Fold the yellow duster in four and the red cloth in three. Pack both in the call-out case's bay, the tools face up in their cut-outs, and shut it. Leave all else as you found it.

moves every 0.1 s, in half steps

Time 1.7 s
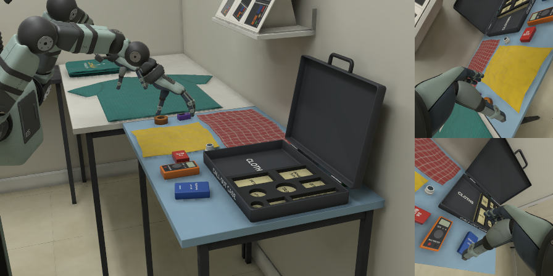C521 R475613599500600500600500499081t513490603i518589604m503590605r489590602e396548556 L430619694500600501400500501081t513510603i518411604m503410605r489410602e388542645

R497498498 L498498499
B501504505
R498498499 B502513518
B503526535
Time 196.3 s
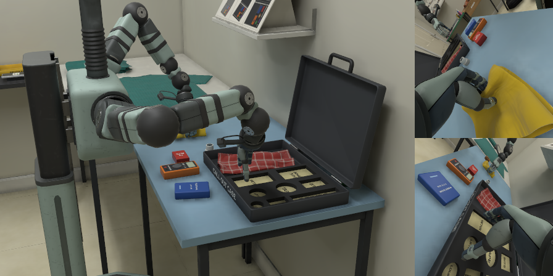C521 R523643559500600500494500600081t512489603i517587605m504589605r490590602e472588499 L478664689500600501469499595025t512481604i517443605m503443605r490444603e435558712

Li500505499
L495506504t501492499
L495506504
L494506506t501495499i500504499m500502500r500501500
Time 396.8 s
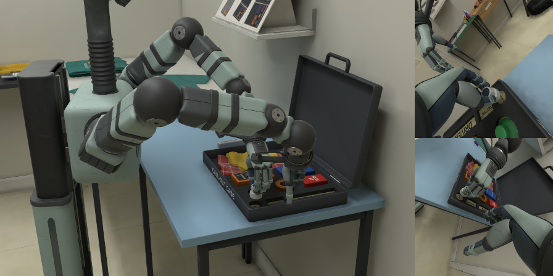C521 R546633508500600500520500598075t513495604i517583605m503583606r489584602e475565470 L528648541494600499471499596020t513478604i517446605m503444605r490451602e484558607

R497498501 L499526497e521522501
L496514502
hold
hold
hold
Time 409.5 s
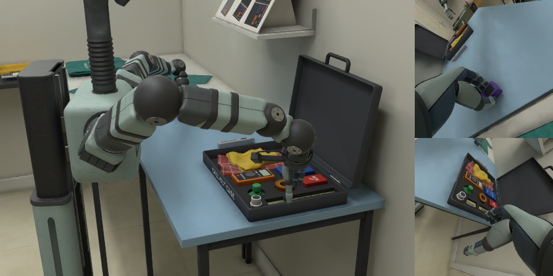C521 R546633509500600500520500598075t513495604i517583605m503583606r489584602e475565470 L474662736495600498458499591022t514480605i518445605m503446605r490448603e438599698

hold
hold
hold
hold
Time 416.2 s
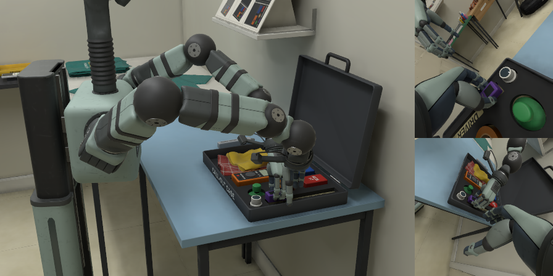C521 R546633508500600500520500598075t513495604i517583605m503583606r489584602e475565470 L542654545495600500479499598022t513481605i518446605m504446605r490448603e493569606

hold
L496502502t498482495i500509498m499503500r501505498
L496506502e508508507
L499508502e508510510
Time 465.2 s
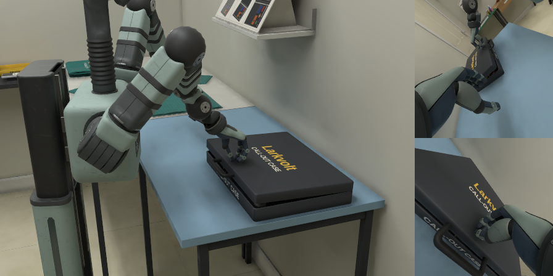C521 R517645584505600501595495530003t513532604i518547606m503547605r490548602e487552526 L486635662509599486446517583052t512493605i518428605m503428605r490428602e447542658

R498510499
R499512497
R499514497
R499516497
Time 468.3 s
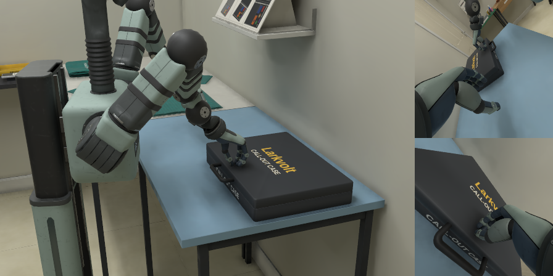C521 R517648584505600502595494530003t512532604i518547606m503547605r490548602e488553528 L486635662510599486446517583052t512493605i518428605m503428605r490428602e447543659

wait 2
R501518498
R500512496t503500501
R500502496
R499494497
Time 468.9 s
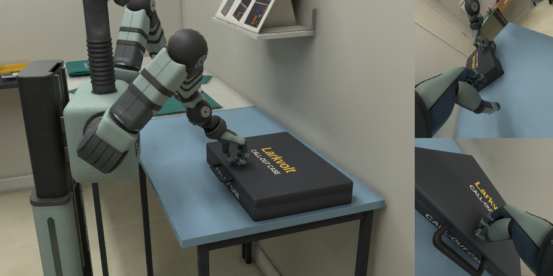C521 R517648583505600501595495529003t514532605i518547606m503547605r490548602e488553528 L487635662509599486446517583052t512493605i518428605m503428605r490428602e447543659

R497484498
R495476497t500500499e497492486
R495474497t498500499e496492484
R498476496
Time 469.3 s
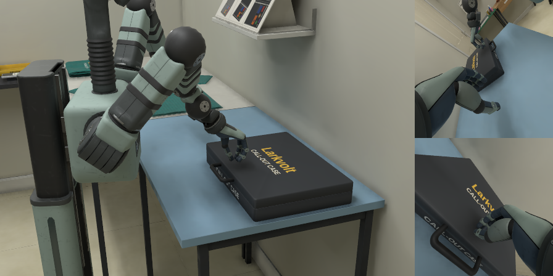C521 R517643583505600501595495529003t514532604i518547606m503547605r490548602e487551525 L486635662510599486446517583052t512493605i518428605m503428605r490428602e447542658

R499478497
R499480497
R497486498
R497490498
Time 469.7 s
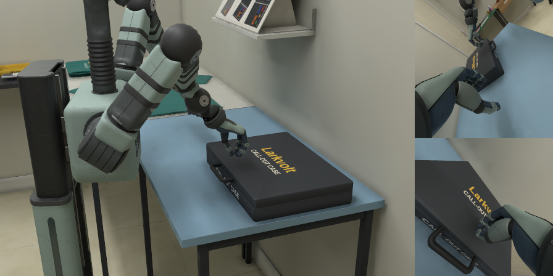C521 R516639583505600501595495530003t513532604i518547606m503547605r490548602e485550523 L486635662509599486446517583052t512493605i518428605m503428605r490428602e447542658

hold
hold
hold
R501494482500496500500t500496500i500503500m500504500r500503500 L495498504500496500500t500504500i500497500m500496500r500497500
R504488463501494498500t500492500i500507500m500507500r500507500 L492498514500492500500t500507500i500493500m500493500r500493500e507502504
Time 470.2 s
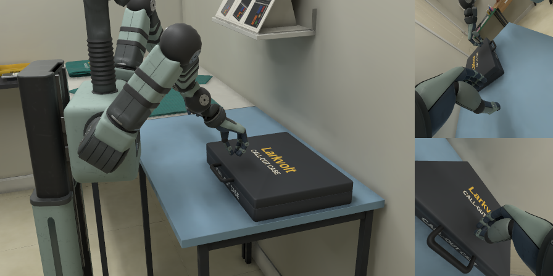C521 R517638582505600501595495531004t513531604i518548606m503548605r490548602e484549521 L486635662509599486445517582053t512494605i518428605m503427605r490427602e447542658

R506482443501492498500t500490500i500510500m500510500r500509500 L488496521500488500500t500510500i500490500m500490500r500490500e514504504
R508478428501488498500t500489500i500511500m500511500r500510500 L485496526500484500500t500511499i500489500m500490500r500489500e514506504
R508476423501486498500t500489500i500511500m500511500r500511500 L484498527500484500500t500511498i500490499m500489500r500489500e510506506
R508478421502486497500t500488500i500511500m500511500r500512500 L483498529500484500500i500493499m500492500e504506509
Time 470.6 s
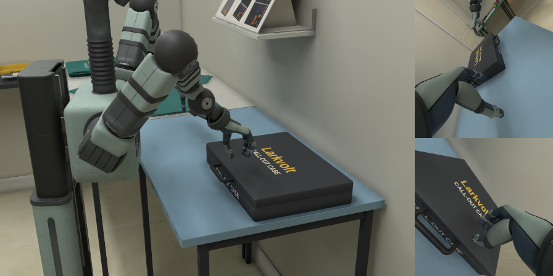C521 R519634568507600502592493538029t513519604i518560606m503561605r490560602e482550501 L484634668511599487437517576079t512506604i518414605m503415605r489414603e449543659

R508484421502486497500t500488500i500511500m500511500r500512500 L482496534500482500500e501506510
R505488421501486498500t500488500i500511500m500511500r500511500 L483496532503482499500e507506509
R505490421501484498500t500488500i500511500m500511500r500511500 L484498530502482501500e499504509
R504492419501484498500t500488500i500511500m500511500r500511500 L484498530500482500500e488504512
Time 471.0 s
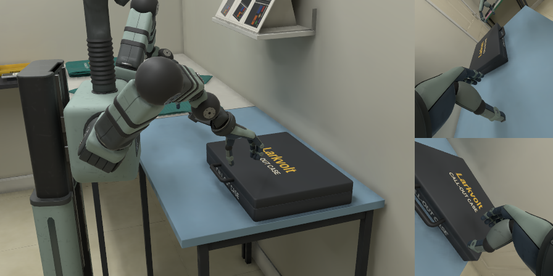C521 R521631550508600505587490548057t513504604i518574606m503574605r490575602e475559475 L480634676512599489427517566081t512510603i518410604m503410605r489410603e449544661

R503492420502484497500t500489500i500509500m500511500r500511500 L484496530500482500500
R502492419502482497500t500489499i500510499m500511500r500510500 L483496532500482500500
R503494418502482497500i500508499m500508500 L483496532501484498500
R502494419501482498500r500504500 L483496532500484500500
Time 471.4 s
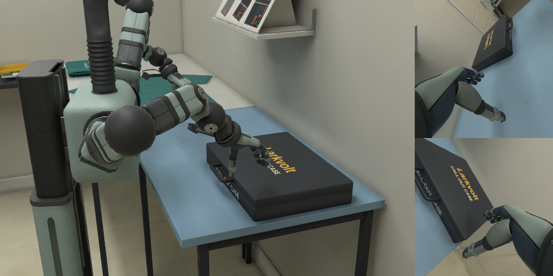C521 R522629532510599508580487559081t513491604i518588605m503588605r490588602e462577455 L477633683515598491419517556081t512510603i518411604m503410605r489410603e445545664

R501496421501480498500r500502500 L484496530500482500500
R501496421502480497500e459586464 L486498531500482500500
R499496420502480497500e465582472 L484498530500482500500
R496496421501480498500 L484498530502484501500
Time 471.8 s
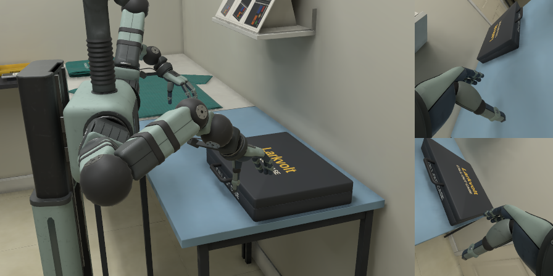C521 R523628515510599511570485570081t512490603i518587605m503589605r490590602e452595447 L474632690516598492412518544081t512510603i518411604m503410605r489410603e441546666

R496498428501482498500 L485498528502484501500e499504506
R498498438502484497500 L487498525500486500500e503506507
R497498454501488498500 L491498518500490500500e500504507
R498498468499490497500 L493498512501494498500e500502504
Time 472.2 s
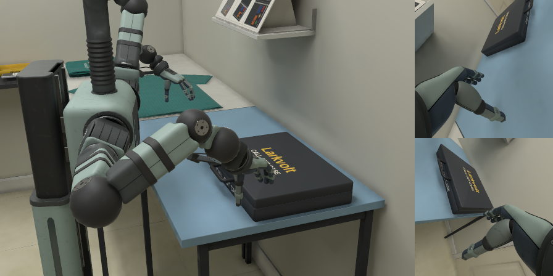C521 R523628501510598514561482578081t512490603i518587605m503589605r490590602e448603445 L472632695516599494408517535081t512510603i518411604m503410605r489410603e441546667

R498498485 L494500506
hold
hold
hold
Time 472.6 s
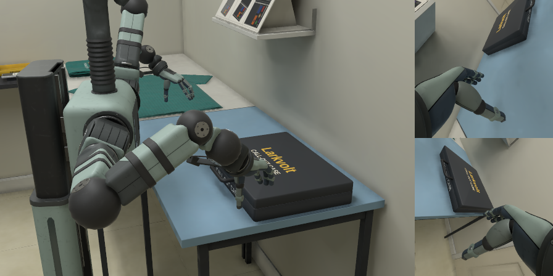C521 R522628499511598514559482579081t512490603i518587605m503589605r490590602e448604445 L471632696517598495408517534081t512510603i518411604m503410605r489410603e440547668

hold
hold
R499500502
hold
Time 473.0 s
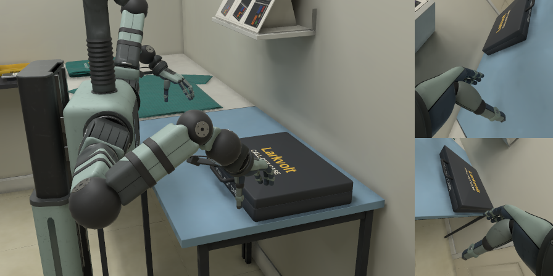C521 R523628499511598514559482579081t512490603i518587605m503589605r490590602e448603445 L471632696517598495408517534081t512510603i518411604m503410605r489410603e440547668

hold
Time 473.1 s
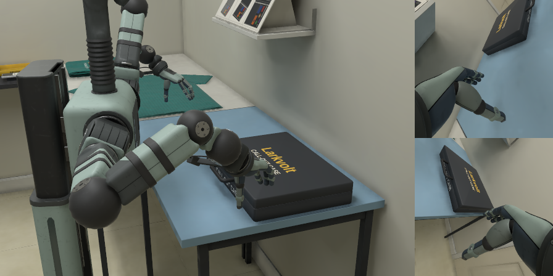C521 R523628499511598514559482579081t512490603i518587605m503589605r490590602e448603445 L471632696517598495408517534081t512510603i518411604m503410605r489410603e441547668

hold
hold
hold
hold
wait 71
done
